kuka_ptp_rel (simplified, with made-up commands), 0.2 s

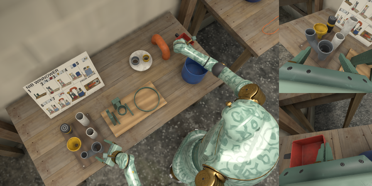R joints 49 33 -20 64 46 -135 -30, 523 -554 61, -20 -66 -73, -96 29 0, 2. L joints 53 61 -53 105 43 -63 -104, 628 369 142, 79 8 -61, 12 -99 3, 93. Torso joints 253. Base. Camera 376 374 1495, 18 -29 -94, -85 -53 0

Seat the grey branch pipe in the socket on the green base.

R: PTP_REL {A1 -2.84, A2 0.95, A3 2.97, A4 10.96, A5 3.40, A6 -6.28, A7 -3.01}
R: GRIP(0.1)
L: PTP_REL {A1 0.73, A2 -2.98, A3 -0.70, A4 -5.32, A5 -1.25, A6 2.81, A7 -2.64}
